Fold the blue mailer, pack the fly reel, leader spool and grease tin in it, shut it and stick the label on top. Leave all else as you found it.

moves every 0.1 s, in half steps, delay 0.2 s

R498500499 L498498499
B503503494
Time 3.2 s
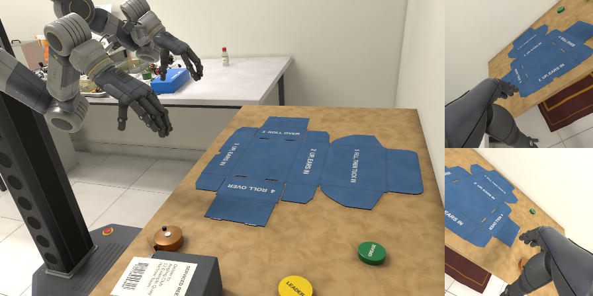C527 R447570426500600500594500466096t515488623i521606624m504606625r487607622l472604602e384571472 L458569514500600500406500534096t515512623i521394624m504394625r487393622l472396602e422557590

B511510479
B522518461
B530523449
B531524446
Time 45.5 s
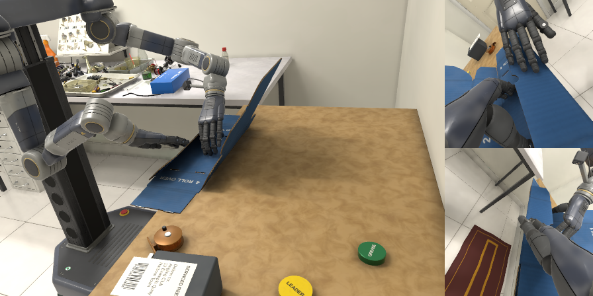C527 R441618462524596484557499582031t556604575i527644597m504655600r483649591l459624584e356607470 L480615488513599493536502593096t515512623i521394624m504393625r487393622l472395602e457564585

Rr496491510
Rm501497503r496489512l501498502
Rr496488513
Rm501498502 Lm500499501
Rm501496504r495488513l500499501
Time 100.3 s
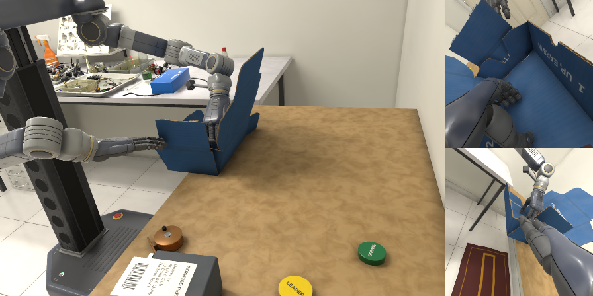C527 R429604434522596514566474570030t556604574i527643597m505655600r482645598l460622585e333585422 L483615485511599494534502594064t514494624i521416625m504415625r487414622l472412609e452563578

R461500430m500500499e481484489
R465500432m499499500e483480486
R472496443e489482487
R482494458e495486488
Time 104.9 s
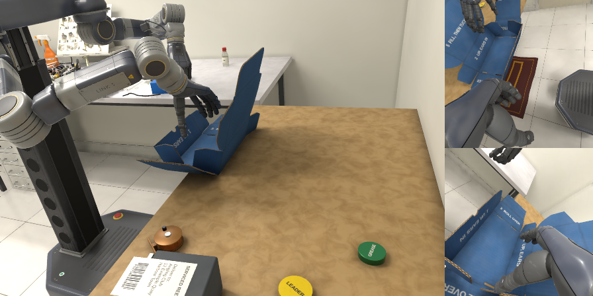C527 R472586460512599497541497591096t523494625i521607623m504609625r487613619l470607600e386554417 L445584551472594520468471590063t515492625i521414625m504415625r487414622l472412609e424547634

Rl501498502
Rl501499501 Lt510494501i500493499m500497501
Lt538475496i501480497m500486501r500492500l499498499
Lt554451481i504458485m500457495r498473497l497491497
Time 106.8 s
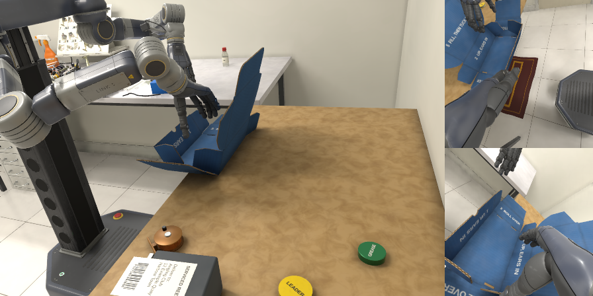C527 R472586460512599497541497591096t515488623i521606624m504606625r487607622l472605602e386554417 L445584551472594520468471590030t556396575i527357596m504347602r482355598l460377585e424547634

Lm500500501
hold
R498500503t500510502i500490502m500495500r500495500l500497502 L497502501
R506508517t500517502i500483502m500488500r500488500l500491505 L489510503
R514518533t500515501i500485501m500488500r500488500 L483520506m500500499
R518524538t500510500i500490500m500488500r500488500l501491504 L480526507
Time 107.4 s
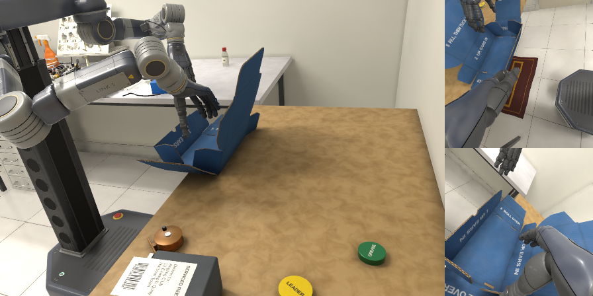C527 R472586460512599497541497591096t515488623i521605624m504606625r487607622l472604602e386554417 L445584551472594520468471590030t556396575i527357596m504346602r482355598l460377585e423547634

R517528535t499502499i500497499m500490500r500490500l501491503 L483526506m500500499
R510534526t499503500i500497500m500495500r500495500l500496501e512508516 L485528506
R506536517t500501500i500501500m499500500r500497500l500496501 L489530503
R502538508t500506500i500497500m500499500 L495532502498500499500
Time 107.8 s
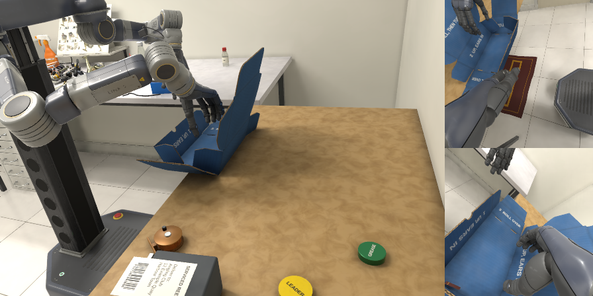C527 R476591467511599497541498591067t515506625i521587626m504589625r487589622l473592608e390556421 L442589552471594520468471590030t556396575i527357596m504347601r482355598l460377585e419551635

R499542502t500501500i500499500m500498500 L499532502
R498542499t500504500i500497500r500499500 L502532501498500499500
R497544501t500499500i500501500 L504532500497500498500
R497544501i500501500 L506530501
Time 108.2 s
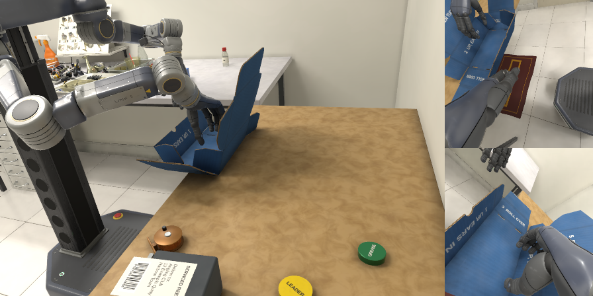C527 R477599470511599497541498591062t515509625i521585625m504588625r487587622l473588609e391560424 L441596553472594519468472591030t556396575i527357596m504347601r482355598l460377585e416555636

R498542499i500501500 L510530503497500501500
R497536498 L513528501e498512499
R498532499e498510503 L512524500498500499500e502506497
R498534499e500508504 L505514498
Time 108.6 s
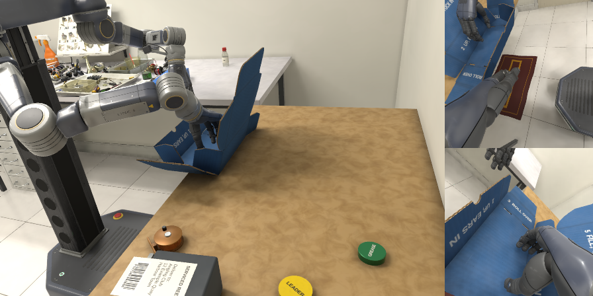C527 R477610470512599498541497591062t515509625i521586625m504586625r487586622l473588609e389565425 L443603553472594517468474591030t556396575i527357596m504347601r482355598l460377585e413559636

R497532501
R496528500
hold
hold
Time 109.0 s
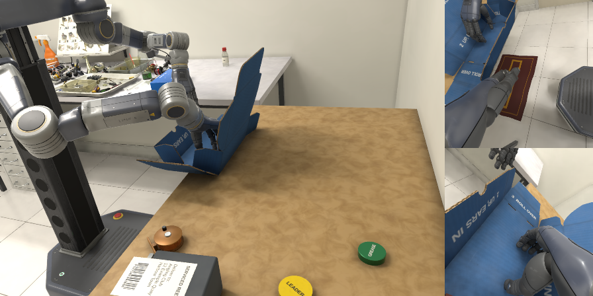C527 R477614470512599497541498591064t514507624i521585625m504586625r487586622l473588609e389566426 L444607553472595516468475591030t556396575i527357596m504347601r482355598l460377585e413560635

Rt502503501
L501498498
Rt503504501 L501498498
L502498497
Rt502503500i500499500 L503498495
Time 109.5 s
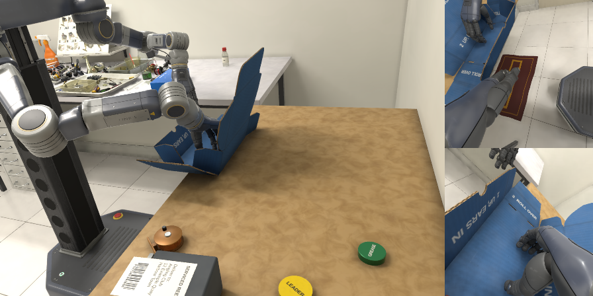C527 R477614470512599496541498591064t514506624i521585625m504586625r487586622l473588609e390566426 L444607553472595516468475591030t556396575i527357596m504347601r482355598l460377585e413560635

Rt502507500i500497500m500498500 L502498497
Rt501508500i500496500
hold
Rt501506500i500498500
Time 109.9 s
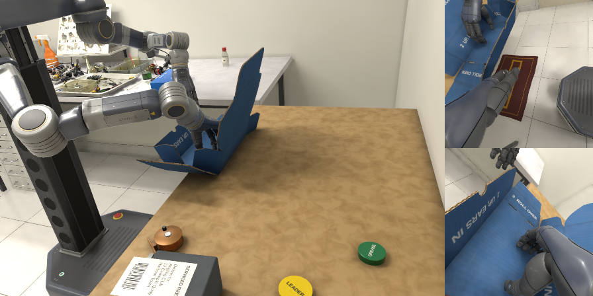C527 R477614470512599496541498591064t514506624i521585625m504585625r487586622l473588609e390566426 L445607553472595516468475591030t556396575i527357596m504347601r482355598l460377585e414560635

R496526495t501505500 L518504492496498502500
Rt501504500 L542510482493496508500
Ri500498501m500501500 L554508473488488516500
Rt501503501 L550502469483476525500
Ri500499500 L541490461482468536500
